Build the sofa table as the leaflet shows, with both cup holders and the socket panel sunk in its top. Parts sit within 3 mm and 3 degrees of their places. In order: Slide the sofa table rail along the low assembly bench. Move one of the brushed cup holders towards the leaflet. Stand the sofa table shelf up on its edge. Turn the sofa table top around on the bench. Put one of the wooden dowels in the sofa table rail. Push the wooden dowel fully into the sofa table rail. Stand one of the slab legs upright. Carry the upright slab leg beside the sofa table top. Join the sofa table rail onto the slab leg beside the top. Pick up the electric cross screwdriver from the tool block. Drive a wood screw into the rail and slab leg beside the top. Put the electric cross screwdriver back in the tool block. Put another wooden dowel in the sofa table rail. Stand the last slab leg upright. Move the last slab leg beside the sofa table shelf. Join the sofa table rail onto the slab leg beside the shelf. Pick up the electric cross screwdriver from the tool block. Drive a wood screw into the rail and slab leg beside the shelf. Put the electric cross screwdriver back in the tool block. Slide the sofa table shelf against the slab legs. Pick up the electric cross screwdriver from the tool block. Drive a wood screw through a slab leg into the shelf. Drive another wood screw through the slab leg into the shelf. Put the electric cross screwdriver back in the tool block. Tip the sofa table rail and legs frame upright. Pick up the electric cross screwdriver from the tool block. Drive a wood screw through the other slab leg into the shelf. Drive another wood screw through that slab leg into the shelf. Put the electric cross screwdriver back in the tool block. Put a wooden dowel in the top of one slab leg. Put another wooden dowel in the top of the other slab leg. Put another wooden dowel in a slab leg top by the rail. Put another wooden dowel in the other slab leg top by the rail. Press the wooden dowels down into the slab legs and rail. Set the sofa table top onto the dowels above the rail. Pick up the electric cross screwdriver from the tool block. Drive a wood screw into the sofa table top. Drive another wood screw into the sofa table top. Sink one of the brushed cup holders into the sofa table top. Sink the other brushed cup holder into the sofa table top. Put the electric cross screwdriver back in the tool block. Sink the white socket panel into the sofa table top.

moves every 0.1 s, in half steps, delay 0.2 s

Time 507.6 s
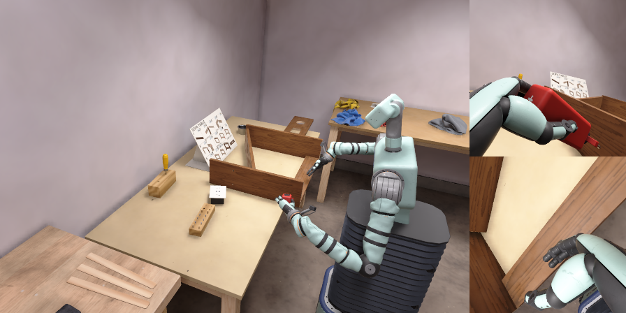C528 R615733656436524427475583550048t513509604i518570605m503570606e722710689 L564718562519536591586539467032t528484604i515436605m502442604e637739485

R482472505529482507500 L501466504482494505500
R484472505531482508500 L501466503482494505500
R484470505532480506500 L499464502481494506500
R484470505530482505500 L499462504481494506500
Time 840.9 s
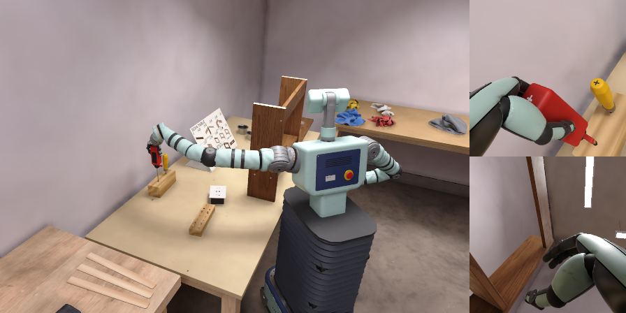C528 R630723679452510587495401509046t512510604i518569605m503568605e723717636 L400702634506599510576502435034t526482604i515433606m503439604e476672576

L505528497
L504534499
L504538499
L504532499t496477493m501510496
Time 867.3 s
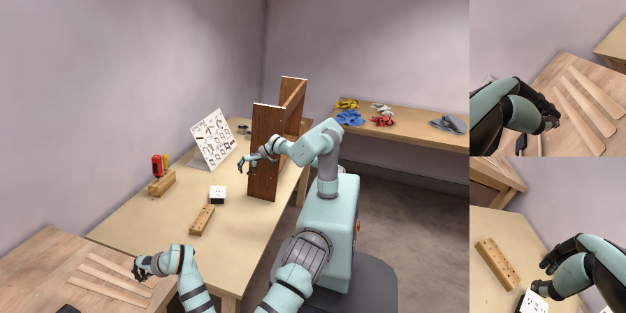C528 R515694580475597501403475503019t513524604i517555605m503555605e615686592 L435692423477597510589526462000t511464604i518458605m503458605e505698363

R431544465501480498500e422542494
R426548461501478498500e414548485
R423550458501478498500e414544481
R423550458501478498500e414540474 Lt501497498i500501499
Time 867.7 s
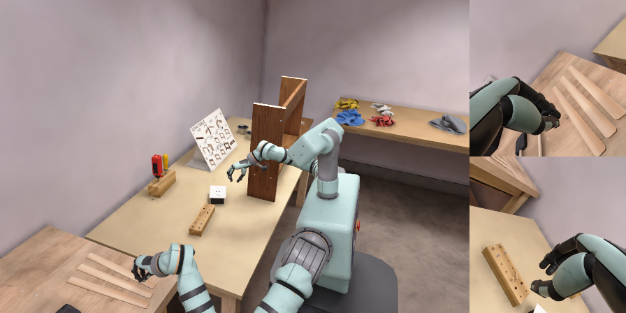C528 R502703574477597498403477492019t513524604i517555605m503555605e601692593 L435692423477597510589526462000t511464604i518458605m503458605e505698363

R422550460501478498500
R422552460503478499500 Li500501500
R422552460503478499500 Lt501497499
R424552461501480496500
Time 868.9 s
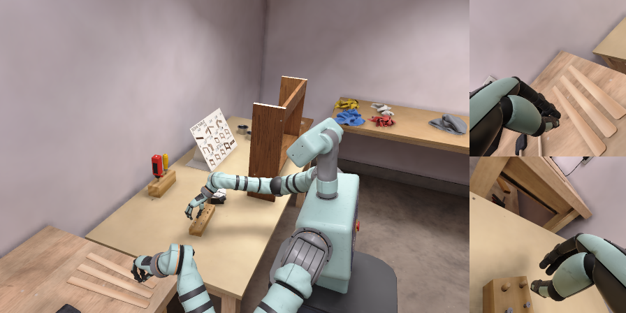C528 R458741552487599492414485452019t513524604i517555605m503555605e556707571 L435692423477597510589526462000t511465604i518458605m503458605e505698363

hold
hold
hold
hold
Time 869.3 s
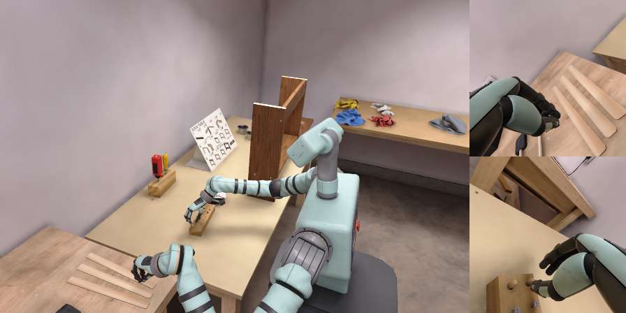C528 R458744552486599492414484452019t513524604i517555605m503555605e556708570 L435692423477597510589526462000t511465604i518458605m503458605e505698363

hold
R502496501
R501496503
hold
Li500501500
hold
Lt501497499
R504502499 Li500502499
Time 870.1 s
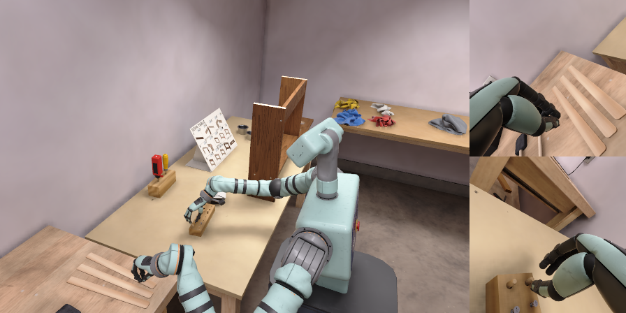C528 R458744552486599492414484452019t513524604i517555605m503555605e556708570 L435692423477597510589526462000t511464604i518458606m503458605e505698363

R504508499
R504514501
R504518501
R503516499
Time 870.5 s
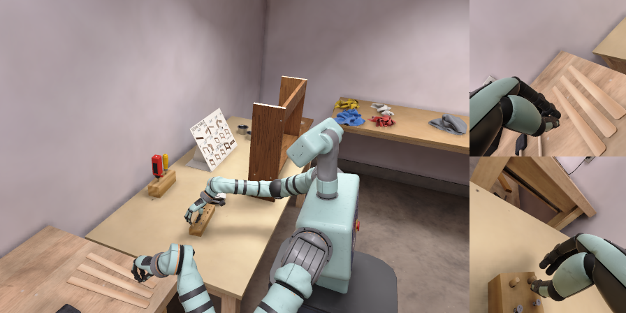C528 R458746552486599492414484452019t513524604i517555605m503555605e556708569 L435692423477597510589526462000t511465604i519458605m503458605e505698363

R503514499
R502508501 Lt501496499
R502502501
hold
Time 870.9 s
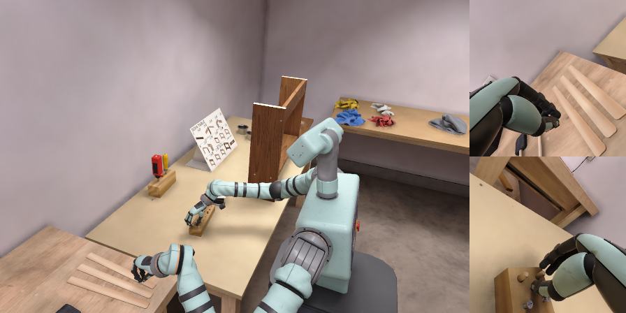C528 R458750552486599492414484452019t513524604i517555605m503555605e556710568 L435692423477597510589526462000t511464604i519458605m503458605e505698363

hold
hold
Rt500505500i500496500m500496500
hold
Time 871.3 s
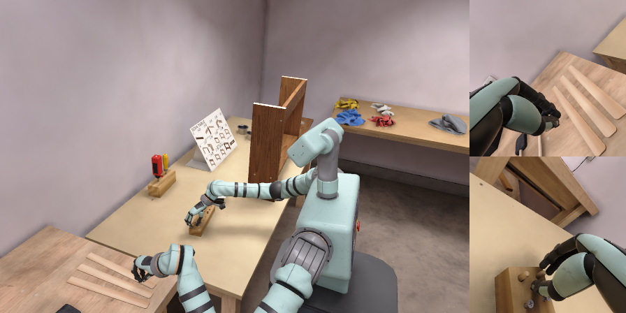C528 R458750552486599492414484452018t513524604i517555605m503555605e556710568 L435692423477597510589526462000t511464604i519458605m503458605e505698363

Ri500496500m500496500 Li499502499
Rt500505500i500496500m500496500
Ri500496500m500496500
Rt500504500i500496500m500495500
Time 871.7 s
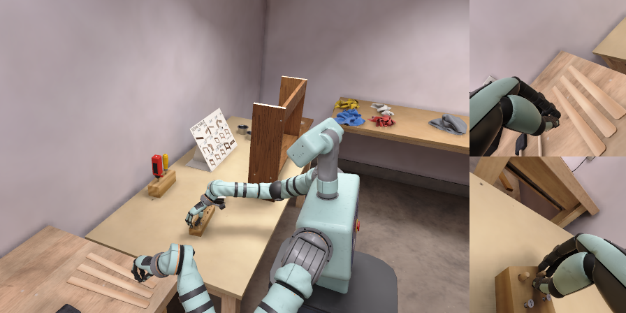C528 R458750552487599492414485452010t513528604i517551605m503551605e556710568 L435692423477597510589526462000t511464604i518458605m503458605e505698363

Rt500505500i500496500m500495500
Rt500505500i500498500m500495500
Rt500501500m501500500
Rt500505498i500497499m501499499
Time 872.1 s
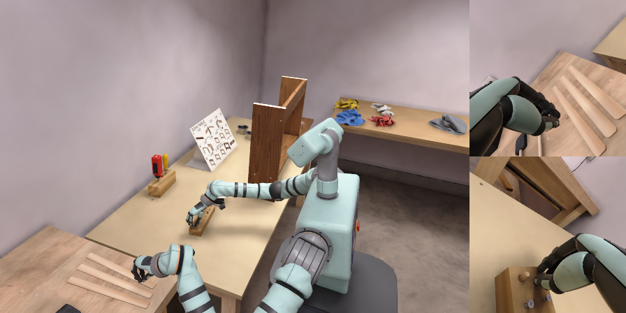C528 R458750552486599492414484452001t513532605i518547606m503546605e556710568 L435692423477597510589526462000t511464604i518458605m503458605e505698363

R502500501t500509496i500494497m501498498
Rm500497498
Rt500509497i499494498m500496498
Lt501497499
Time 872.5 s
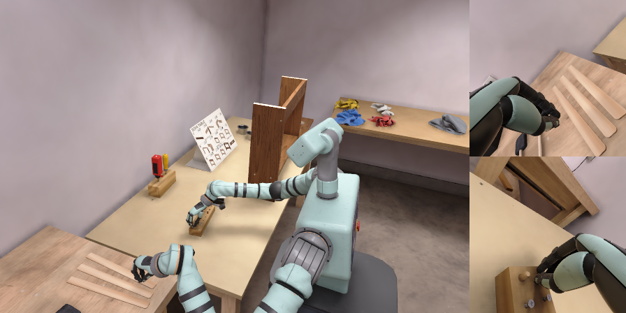C528 R458751552486599492414484452000t513534604i518546605m504546605e556710568 L435692423477597510589526462000t511464604i518458605m503458605e505698363

hold
hold
R502494501
R502488501
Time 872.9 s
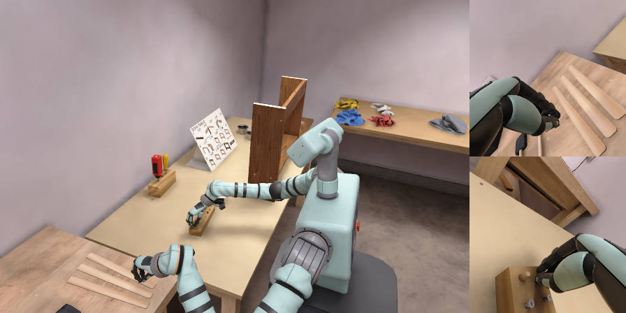C528 R458751552486599492414484452000t513535604i517545605m503546605e556710568 L435692423477597510589526462000t511464604i518458605m503458605e505698363

R504480499
R504470499
R507456498
R512442495
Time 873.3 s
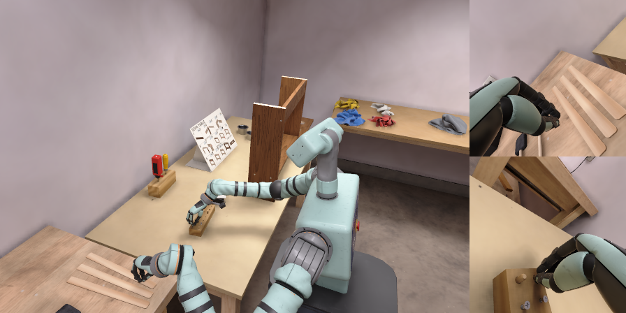C528 R459748552486599492414484452000t513535604i517545605m503546605e556709569 L435692423477597510589526462000t511464604i518458605m503458605e505698363

R519432494
R521430492e505484518
R517442493e500488513
R512460495
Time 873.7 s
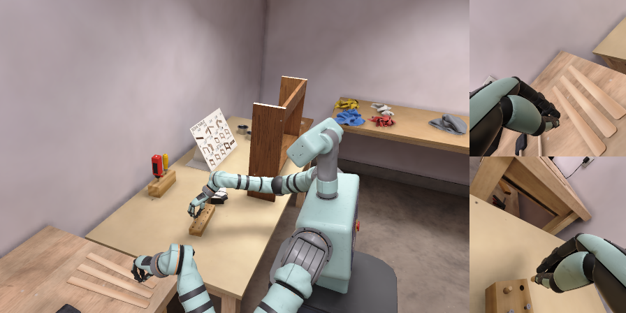C528 R461735551486599493414484452000t513535604i517545605m503546605e558706573 L435692423477597510589526462000t511464604i518458605m503458605e505698363

R507480498
Li500502500
hold
hold
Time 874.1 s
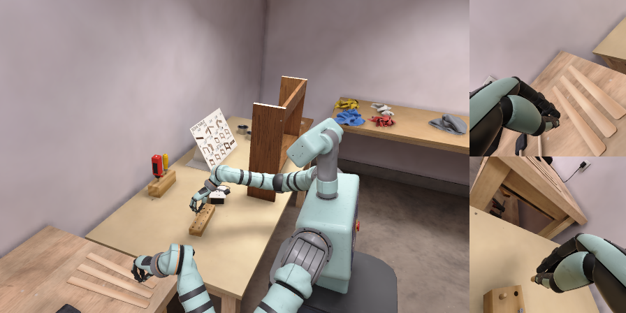C528 R463728550486599492414484452000t513535604i517545605m503546605e559704575 L435692423477597510589526462000t511464604i518458605m503458605e505698363

R502492501 L504492499
R502484501e497482501 L504484499e502470486
R503474499e500464500 L502474501e507446477
R503462499e501452496 L504464499e508436482
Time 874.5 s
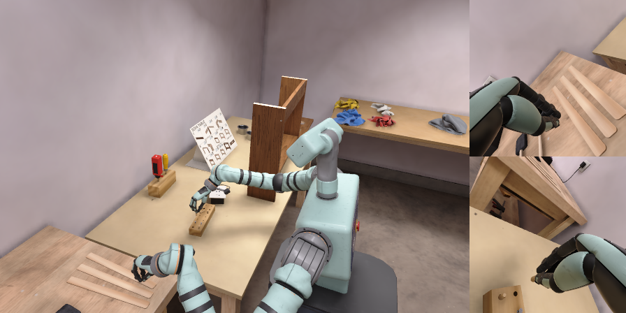C528 R463728550486599492414484452000t513535604i517545605m503546605e559704576 L435692423477597511589526462000t511464604i519458605m503458605e505698363

R504456499e500448494 L507458498e509432484
R504450499501500503500e500444494 L504450499502500501500e505428485
R502448501e499442496 L502446501e504426489
R501452503500500500500e498444493 L502448501e502432492
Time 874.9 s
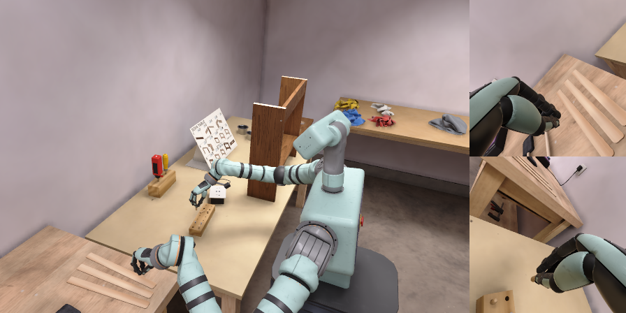C528 R463719550486599492414484452000t513535604i517545605m503546605e559694576 L436683423476597510589526462000t511464604i519458605m503458605e507684358

R502456501e499448491 L502454501e503442497
R503458499e499452489 L502458501e503448497
R503458499e499452489 L502458501e503448499
R504458501e499452491 L502456501e503448499
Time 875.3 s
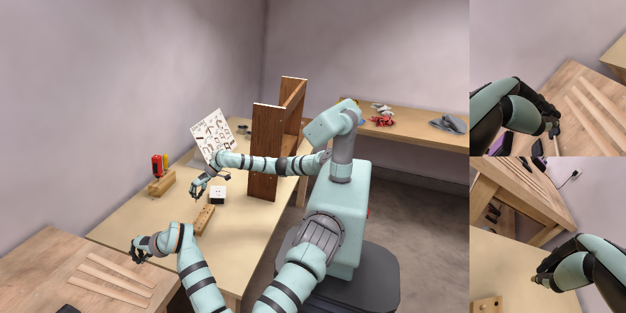C528 R463708550486599493414484452000t513535604i517545605m503546605e560681575 L436672423476597511589526462000t511464604i519458605m503458605e508668355

R504460501e499454491 L502458501e503450499
R502458501e497454491 L502458501e503450499
R502456501e497454491 L502456501e503450499
R502460501e497454491 L504460501e502452501
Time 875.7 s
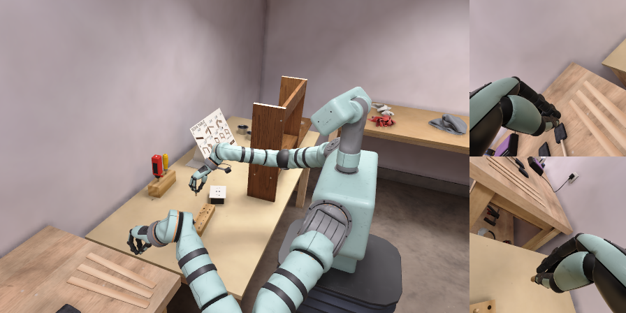C528 R463699550486599493414484452000t513535604i517545605m503546605e560671573 L435664423476597511589526462000t511464604i519458605m503458605e509656355

R502462501e499456491 L504460501e502452501
R504460501e499456491 L503458499e500452500
R504456501e498454493 L502456501e500450500
R502458501e496454492 L502458501e500450500
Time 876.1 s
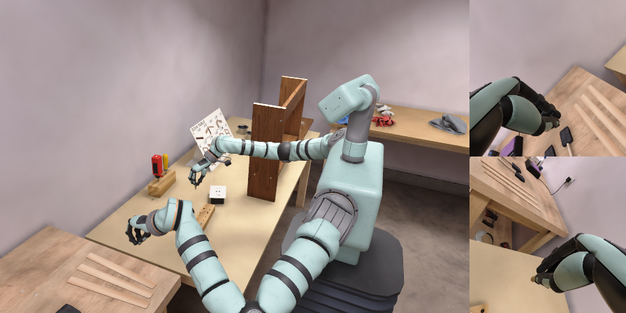C528 R463691550486599493414484452000t513535604i517545605m503546605e560660571 L435655423476597511589526462000t511464604i519458605m503458605e509645354

R502460501e497456491 L502460501e500452500
R504458501500500500500e497456491 L504458501498500499500e500450500
R504456499e496454492 L504454501e500444500
R503460499e496454492 L502458501e501446498
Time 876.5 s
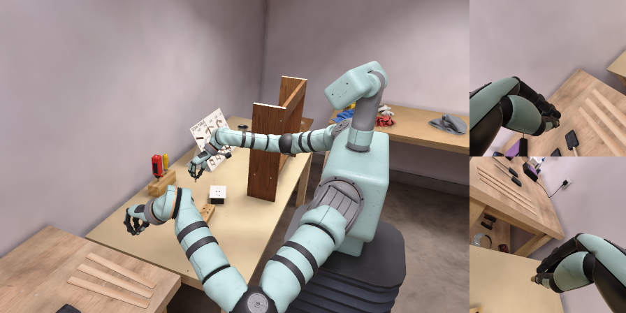C528 R463682550486599493414484452000t513535604i517545605m503546605e561651570 L435646423476597511589526462000t511464604i519458605m503458605e510634353

R502468501e497458491 L502466501e503452499
R504476501e496470492 L504476501e503462497
R504486501 L502486501e501474496
Le499488497
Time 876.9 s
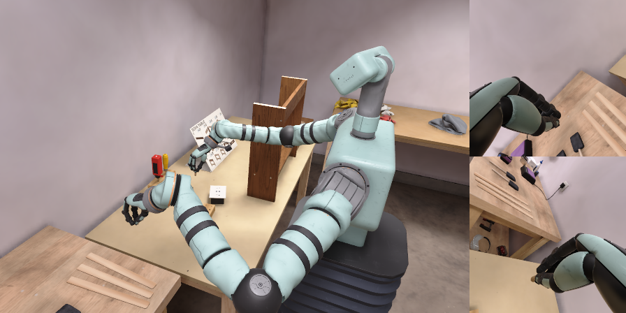C528 R463674550486599493414484452000t513535604i517545605m503546605e561641569 L435638423477597510589526462000t511464604i519458605m503458605e510621353

hold
L504494501
hold
hold
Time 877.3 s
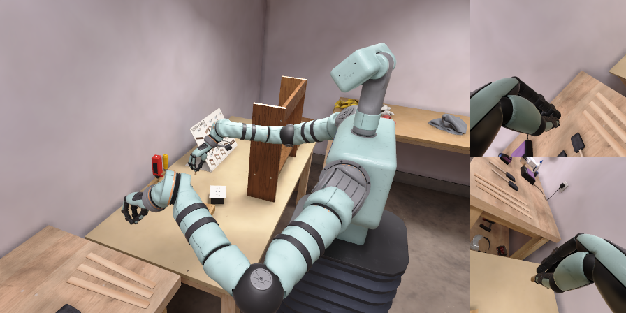C528 R463673550486599493414484452000t513535604i517545605m503546605e561639568 L435638423477597510589525462000t511464604i519458605m503458605e511618352

hold
hold
hold
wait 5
R503486497498500499500 L505492510502502501500
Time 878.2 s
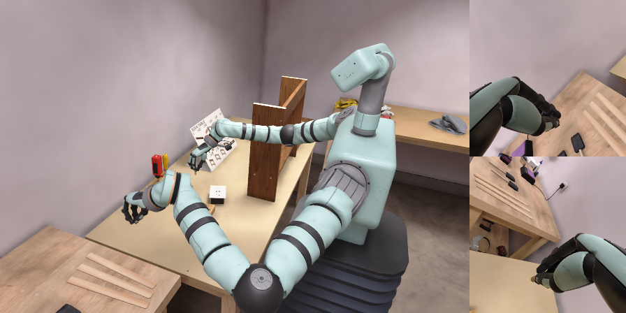C528 R463673550486599493414484452000t513535604i517545605m503546605e561639568 L435637423477597510589526462000t511464604i519458605m503458605e511618352

R504474493 L508486521503504499500
R505458491498500499500 L509480537503508497500t501496499
R506442487496502499500 L511474552505510497500
R509424480496502501500 L516468568506514496500
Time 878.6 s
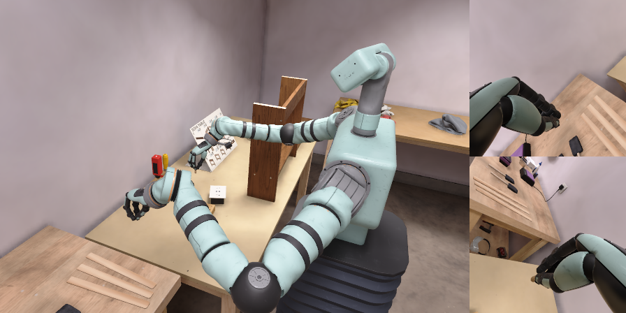C528 R463670549486599492414484452000t513535604i517545605m503546605e561638569 L436636426478597512588525460000t511464604i519458605m503458605e510618353

R510412476496502501500 L520462580506520496500t501497499
R512408476496502501500 L522458587505522497500
R514408475496502501500 L525456590505524497500
R514410475 L528454589505526497500
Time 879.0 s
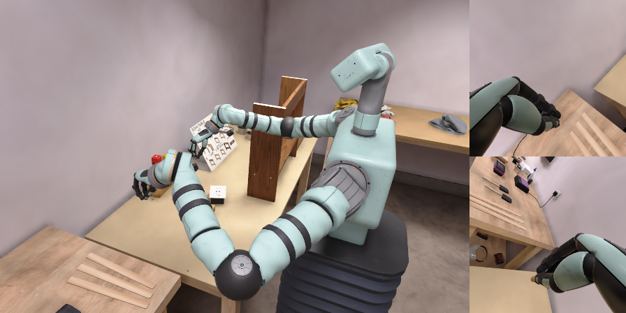C528 R464653544486598489413483454000t513535604i517545605m503546605e560632572 L439629442483597518583524450000t511464604i519458605m503458605e502617361

R516412476498504499500 L531454588503526499500
R519414475497504501500 L533454586502526501500e461492567
R520416477499504502500 L536454585500528500500e465492571
R520418477499504502500 L537452586499530502500
